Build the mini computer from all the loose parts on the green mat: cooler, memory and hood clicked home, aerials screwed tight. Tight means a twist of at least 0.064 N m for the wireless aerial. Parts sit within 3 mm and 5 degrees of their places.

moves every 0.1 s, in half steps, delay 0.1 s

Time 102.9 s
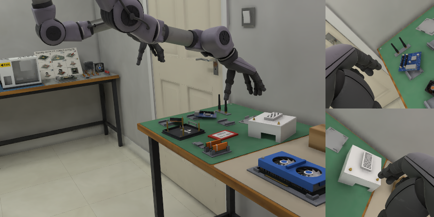C515 R558575535500600500588500547096t515488623i526605624m505606625r484606622l460602603e469502486 L479553629500600500412500453096t515512623i526395624m505394625r484394622l460398603e393512570

hold
R502498492
R506492478
R510486455
R515480432
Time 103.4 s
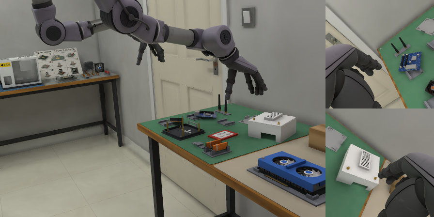C515 R558573532500600500588500547096t515488623i526605624m505606625r484606622l460602603e469502485 L479553629500600500412500453096t515512623i526395624m505394625r484394622l460398603e393512570

R518472411
R519466397
R504462395
R483460399
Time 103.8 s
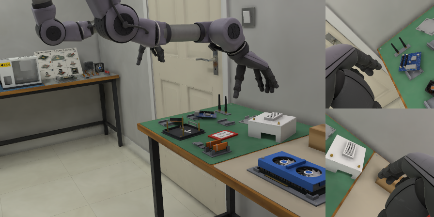C515 R562567512500600500588500547096t515488623i526605624m505606625r484606622l460602603e466508473 L479553629500600500412500453096t515512623i526395624m505394625r484394622l460398603e393512570

R457462407
R437460414
R420460420
R411460422
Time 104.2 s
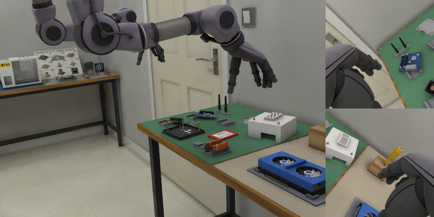C515 R554559495500600500588500547096t515488623i526605624m505606625r484606622l460602603e456513457 L479553629500600500412500453096t515512623i526395624m505394625r484394622l460398603e393512570

R417462428
R427466436
R447474452
R466484468
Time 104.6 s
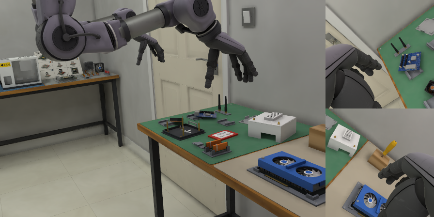C515 R534550478501600500588500547096t515488623i526605624m505606625r484606622l460602603e440514439 L479553629500600500412500453096t515512623i526395624m505394625r484394622l460398603e393512570

R482492483
R492498493
hold
hold
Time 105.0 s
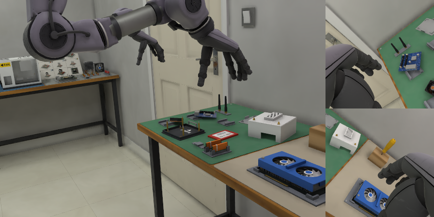C515 R531549475500600500588500547096t515488623i526605624m505606625r484606622l460602603e436513433 L479553629500600500412500453096t515512623i526395624m505394625r484394622l460398603e393512570

hold
B503502496
B511505486
B523511472
B535516457
R503498504 B545520446
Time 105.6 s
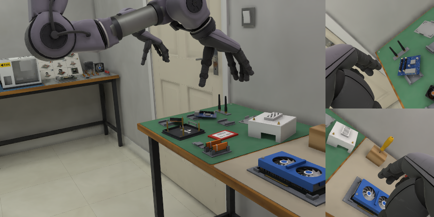C515 R533549473500600500590500543096t515488623i526605624m505606625r484606622l460602603e436513436 L487553629500600500410500457096t515512623i526395624m505394625r484394622l460398603e399512575

B551522438
B556523432
R502500501 B559524429
B559524429
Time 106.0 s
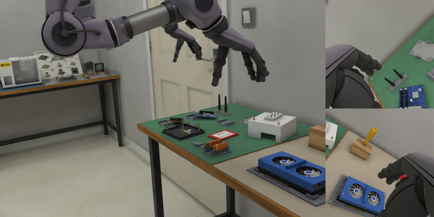C515 R542549469500600500596500526096t515488623i526605624m505606625r484606622l460602603e440513449 L526553631500600500404500474096t515512623i526395624m505394625r484394622l460398603e429512592

B557524431
B551522438
B544519445
B534515457
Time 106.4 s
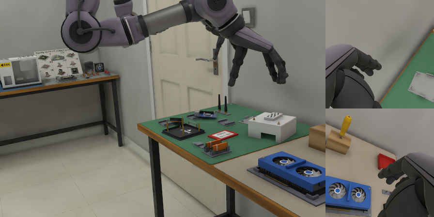C515 R552549462500600500600500506096t515488623i526605624m505606625r484606622l460602603e448513463 L569553624500600500400500494096t515512623i526395624m505394625r484394622l460398603e466512606

B524511470
B512506485
hold
hold
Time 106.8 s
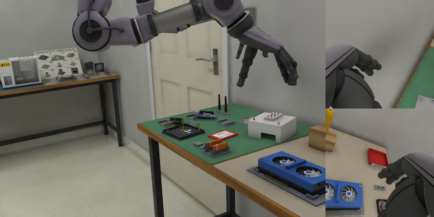C515 R556548458500600500600500497096t515488623i526605624m505606625r484606622l460602603e453513469 L589553617500600500400500504096t515512623i526395624m505394625r484394622l460398603e484512609

hold
hold
hold
hold
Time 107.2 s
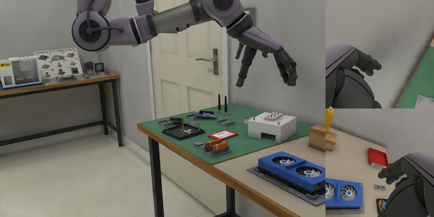C515 R556549458500600500600500497096t515488623i526605624m505606625r484606622l460602603e452513469 L588553617500600500400500503096t515512623i526395624m505394625r484394622l460398603e484512609

Lm500502500
Lm500519499r501511501l500502501
Lm500544485r504542494l505524507
Li500501500m500556462r505563467l511553495
Lm500542456r504551447l512561467
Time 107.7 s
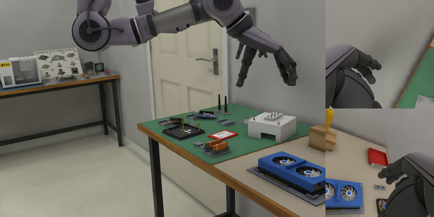C515 R556549458500600500600500497096t515488623i526605624m505606625r484606622l460602603e452513469 L588553617500600500400500503086t515512623i526395624m505427618r486422620l463412609e484512609

Lm500519468r501523457l507539453
Lr500504478l502511465
Lm500501494r500501493l499498485
Li500501501m500500495r500500495l500499494
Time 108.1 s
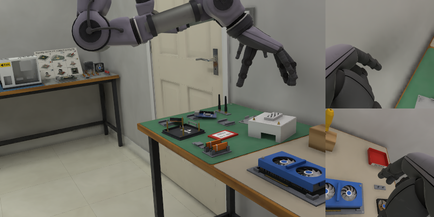C515 R556549458500600500600500497096t515488623i526605624m505606625r484606622l460602603e452513469 L588553617500600500400500503071t515512623i526396624m505457578r489460571l473463564e484512609

L494506504t500497501i499506501
L484514510t500495501
L468528520498500502500r500500499
L452540529t500496501
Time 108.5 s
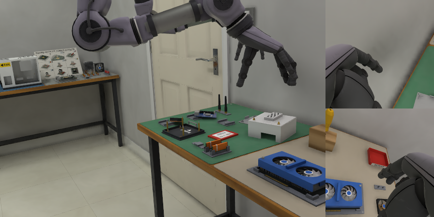C515 R556548458500600500600500497096t515488623i526605624m505606625r484606622l460602603e452513469 L586554618500600500400500503066t515510624i525401626m505457574r489460567l473462560e482512610

L435554541498502504500
L423566549498502504500
L415572555496502504500
L413574553496502504500
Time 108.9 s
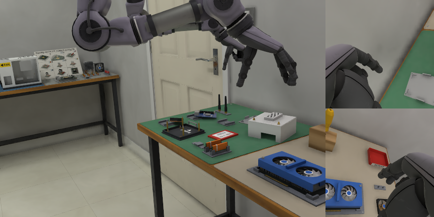C515 R556548458500600500600500497096t515488623i526605624m505606625r484606622l460602603e452513469 L571567628497600498400497504062t515506625i525402626m505457574r489460566l473462560e470510619

L415574553496502506500
L417572551
L421574551498502504500
L431572543498502504500
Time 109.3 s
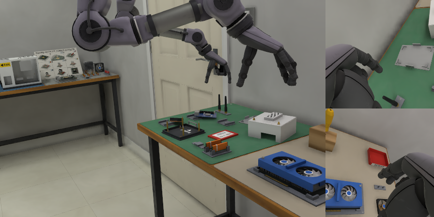C515 R556549458500600500600500497096t515488623i526605624m505606625r484606622l460602603e452513469 L552583639494600496400494506062t515506625i525402626m505457574r489460566l473462560e458505629

L448574533498500504500
L462576521
L480572512
L494562506
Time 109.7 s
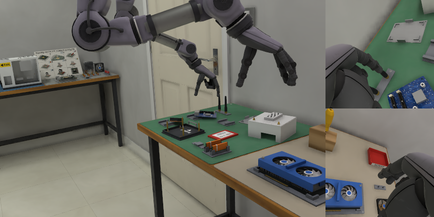C515 R556549458500600500600500497096t515488623i526605624m505606625r484606622l460602603e452513469 L542600645492599494401492506062t515506625i525402626m505457574r489460566l473462560e457504630

L500548502
L500532498
L500518498
hold
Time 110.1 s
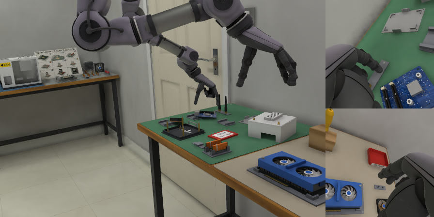C515 R556549458500600500600500497096t515488623i526605624m505606625r484606622l460602603e452513469 L542609646492599494401492506062t515506625i525402626m505457574r489460566l473462560e464507627

hold
L500500500
L500508500
L502518500498502500500
L500534498
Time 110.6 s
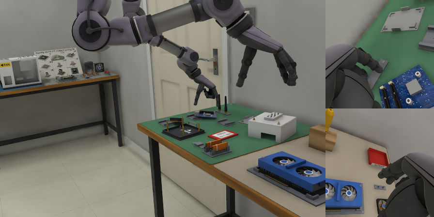C515 R556549458500600500600500497096t515488623i526605624m505606625r484606622l460602603e452513469 L542610646491599494401492506062t515506625i525402626m505457574r489460566l473462560e466507626

L498544498i500502500
L498538496t500497499i500506500
L498522500
L498510502t500497500i500505500
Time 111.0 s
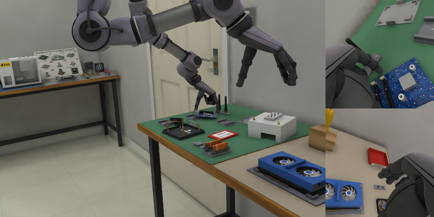C515 R556548458500600500600500497096t515488623i526605624m505606625r484606622l460602603e452513469 L542618645492599494401492507060t515505625i525404626m505457574r489460566l473462560e475508624

Lt500495500i500506500
Lt499493500i499506500
Lt499494500i499506500
Lt499493500i500501500
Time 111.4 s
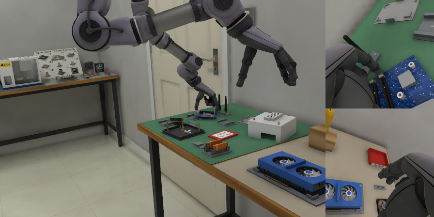C515 R556549458500600500600500497096t515488623i526605624m505606625r484606622l460602603e452513469 L541619645491599494401492507055t516503624i524410625m505457574r489460566l473462560e476508624

Lt500492500
Li500499500
Lt500496500
Lt500487501i499514500m500500499r500500499l500500499
Lt501476500i498526499m500500497r500500497l500500497
Lt502466497i497534495
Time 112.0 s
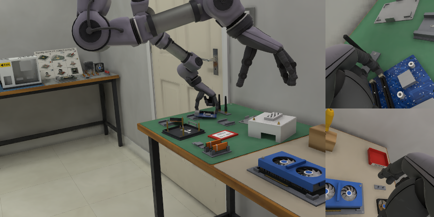C515 R556549458500600500600500497096t515488623i526605624m505606625r484606622l460602603e452513469 L541619646491599494401491507050t515498624i524410625m505457574r489460566l473462560e476508624

Lt502466496m500500497r500500497
L496500498t503465496m500500497r500500497l500500498
L496492498m500500497l500500498
L498480500m500500497r500500497l500500498
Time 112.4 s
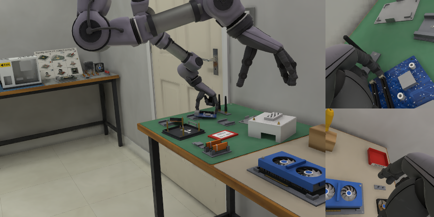C515 R556549458500600500600500497096t515488623i526605624m505606625r484606622l460602603e452513469 L542619645491599494401491507047t513497624i524413626m505457570r489460562l473462557e476508624

L500460500m500500497r500499497l500500498
L500444500
L498428500t506466497m500500497r500499497l500499498
L500420498500502500500
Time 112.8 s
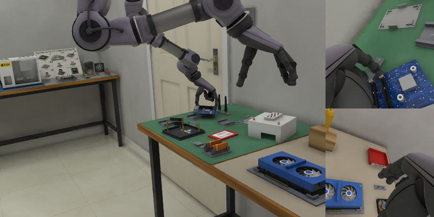C515 R556548458500600500600500497096t515488623i526605624m505606625r484606622l460602603e452513469 L541611645491599494401492507047t512497624i524413626m505457566r488459559l473462554e467508626

L496428490500512500500
L490444478498524498500t506466496m500499498r500499499l500499498
L483462462498540498500
L477482448498556498500
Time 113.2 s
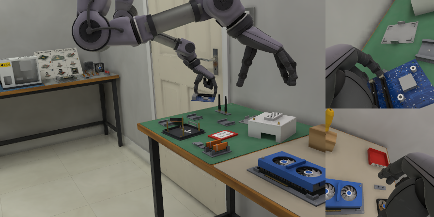C515 R556548458500600500600500497096t515488623i526605624m505606625r484606622l460602603e452513469 L541597644491599495401492513047t513497624i524413626m505457564r488459557l473461553e455503632

L471498434498568498500
L467506426496576498500
L465510422496580498500
L467512422496582500500
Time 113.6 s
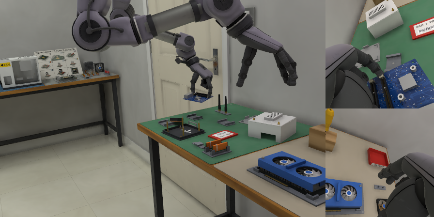C515 R556549458500600500600500497096t515488623i526605624m505606625r484606622l460602603e452513469 L535594632491600498416493553048t513497624i524413626m505456563r488458556l472461551e453502633

L467512422496582502500t506466496m500499500r500499500l500499500
L467512422496582502500
L465512422498584502500
L467512422498582504500
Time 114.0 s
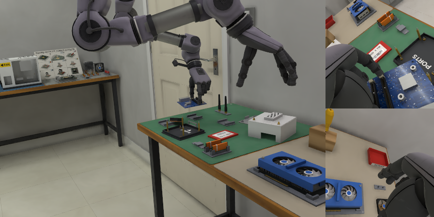C515 R556549458500600500600500497096t515488623i526605624m505606625r484606622l460602603e452513469 L526597614492600502468495595048t514497624i524413626m505455563r488457556l472460551e457507624

L467510422498580504500
L467510420498582506500
L465512420498582506500
L469512422498578506500
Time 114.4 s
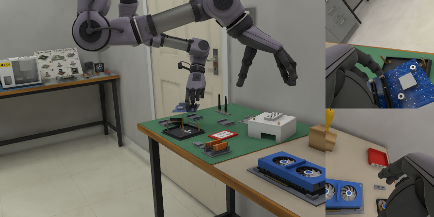C515 R556549458500600500600500497096t515488623i526605624m505606625r484606622l460602603e452513469 L519599598492599507528496596048t514497624i524413626m505455563r488457556l472460551e463513605

L471512430498570508500
L477512442498558508500
L485510462500540504500
L490510476500524502500
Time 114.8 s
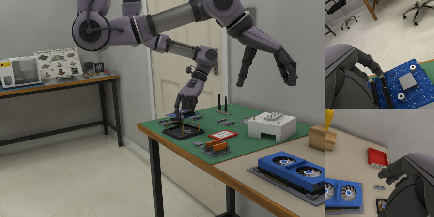C515 R556548458500600500600500497096t515488623i526605624m505606625r484606622l460602603e452513469 L512602584492599509570499571048t514497624i524413626m505455563r488457556l472460551e469514585

L496506488500510502500
hold
hold
hold
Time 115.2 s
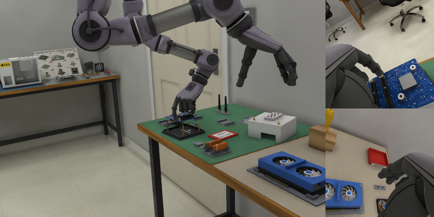C515 R556548458500600500600500497096t515488623i526605624m505606625r484606622l460602603e452513469 L511603580492599510578500563048t514497624i524413626m505455563r488457556l472460551e470514581

L500506500
L502514500502498500500
L502528500
L502540500
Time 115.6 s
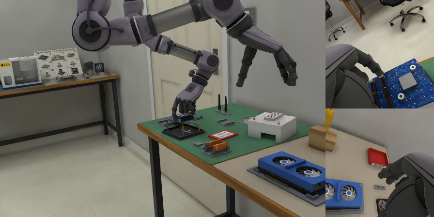C515 R556549458500600500600500497096t515488623i526605624m505606625r484606622l460602603e452513469 L511605580492599510578500563048t514497624i524413626m505455563r488457556l472460551e471514581

L500546500
L502544500500500498500
L500536500
L500526500
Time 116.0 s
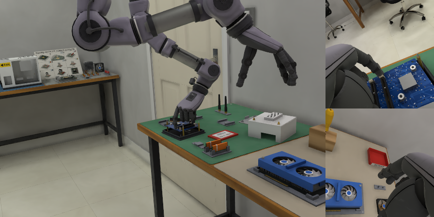C515 R556549458500600500600500497096t515488623i526605624m505606625r484606622l460602603e452513469 L512614580492599511577500563048t514497624i524413626m505455563r488457556l472460551e479514582

L500516500
L500510502
L500504502
hold
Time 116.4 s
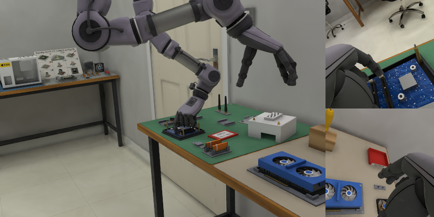C515 R556549458500600500600500497096t515488623i526605624m505606625r484606622l460602603e452513469 L511618580492599510577499563048t514497624i524413626m505455563r488457556l472460551e483513582

hold
Lt505474498i498524497
Lt501491500i499508500
Lt500501500i500499500
hold
L500494500t500501500
L500486500i500499500
L500470498t500502500i500498500
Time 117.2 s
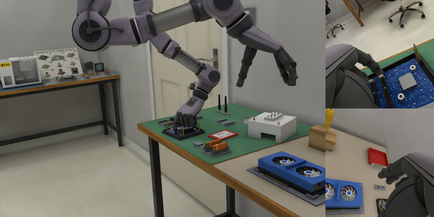C515 R556549458500600500600500497096t515488623i526605624m505606625r484606622l460602603e452513469 L511618581492599510577499563052t514499624i524410626m505455563r488457556l472460551e482513582

L500456498t501506500i501493500m500501503r500501503l500501502
L498442500t501505500m500502507r500502506l500501504
L498436500m500502507r500503507l500501504
L500446500m500501507r500502506l500501505
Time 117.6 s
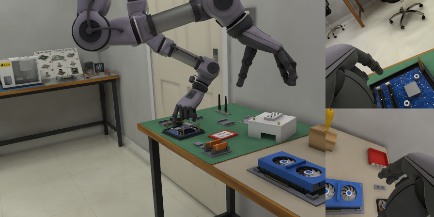C515 R556549458500600500600500497096t515488623i526605624m505606625r484606622l460602603e452513469 L511609581493599511577499563059t515504624i525405626m505456566r488458559l472461553e474514581

L500464500m500500505r500501504l500501504
L500482500l500501504
Ll500501502
Lr500500501
